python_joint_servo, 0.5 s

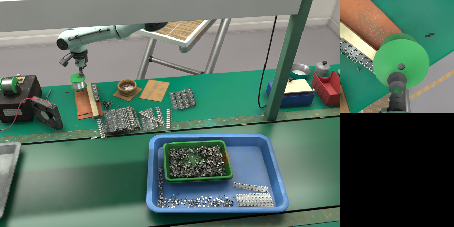R joints -45 84 -69 122 104 65 87, 651 -138 89, 13 -3 -99, 21 -98 6, 0. Camera 1490 759 956, -64 -34 -69, -47 88 0
arm.servo_j([-0.778, 1.458, -1.201, 2.138, 1.815, 1.140, 1.517])
arm.gripper.move(0.000)

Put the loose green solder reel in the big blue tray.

arm.servo_j([-1.062, 1.380, -1.219, 2.158, 1.730, 1.102, 1.630])
